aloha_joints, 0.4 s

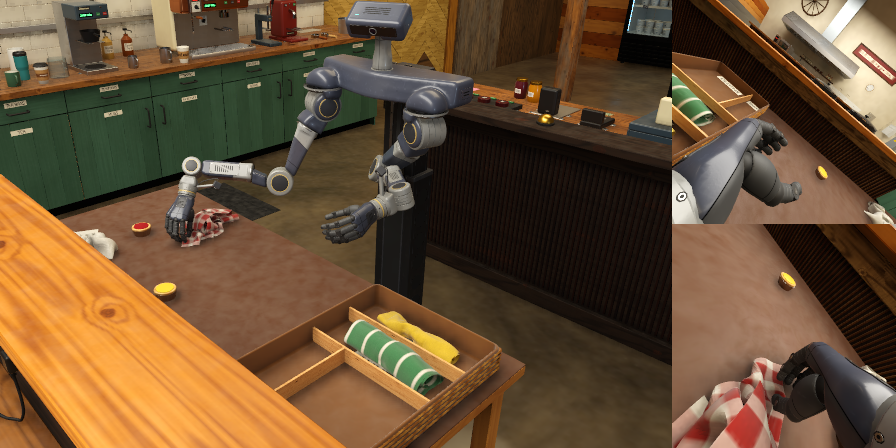R joints 25 36 23 62 23 -83 -75, 533 -421 16, 2 -1 -100, 88 48 1, 21, tips 15 27 124, 21 62 125, 4 64 125, -12 62 122, -28 64 109. L joints 72 -44 -35 132 51 -63 2, 414 139 221, 60 -76 -26, -79 -62 0, 57, tips 15 -10 124, 21 -83 125, 4 -83 125, -13 -83 122, -27 -86 109. Torso joints 648. Base. Camera 1497 1202 964, -65 -62 -44, -69 72 0
[1.258, -0.762, -0.603, 2.307, 0.895, -1.094, 0.029, 0.60, 0.015, -0.010, 0.124, 0.021, -0.083, 0.125, 0.004, -0.083, 0.125, -0.013, -0.083, 0.122, -0.027, -0.086, 0.109, 0.439, 0.625, 0.399, 1.081, 0.398, -1.456, -1.302, 0.22, 0.015, 0.027, 0.124, 0.021, 0.062, 0.125, 0.004, 0.064, 0.125, -0.012, 0.062, 0.122, -0.028, 0.064, 0.109, 0.648, 0.000, 0.000, 0.000]

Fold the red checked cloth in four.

[1.258, -0.762, -0.606, 2.308, 0.892, -1.094, 0.032, 0.60, 0.015, -0.011, 0.124, 0.021, -0.083, 0.125, 0.004, -0.083, 0.125, -0.013, -0.083, 0.122, -0.027, -0.086, 0.109, 0.431, 0.630, 0.398, 1.063, 0.401, -1.440, -1.299, 0.21, 0.015, 0.029, 0.124, 0.021, 0.064, 0.125, 0.004, 0.065, 0.125, -0.013, 0.065, 0.122, -0.028, 0.067, 0.109, 0.648, 0.000, 0.000, 0.000]
